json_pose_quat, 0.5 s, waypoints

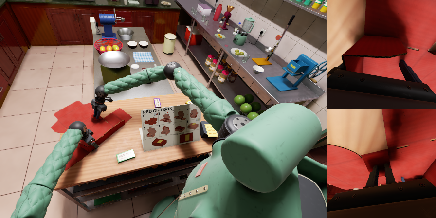R 921 -214 39, 8 41 -91, -98 19 0, 19. L 818 -44 15, -1 -19 -98, 99 -16 2, 105. Base. Camera 257 257 1006, 21 -63 -75, -88 -45 13
{"right": {"position": [0.921, -0.214, 0.039], "rotation": [0.164, -0.623, 0.753, 0.134], "gripper": 0.019}, "left": {"position": [0.818, -0.044, 0.015], "rotation": [0.070, 0.760, 0.644, -0.064], "gripper": 0.105}, "base": [0.000, 0.000, 0.000]}

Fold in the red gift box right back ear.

{"right": {"position": [0.920, -0.219, 0.046], "rotation": [0.166, -0.623, 0.752, 0.134]}, "left": {"position": [0.815, -0.045, 0.000], "rotation": [0.060, 0.763, 0.639, -0.075]}}
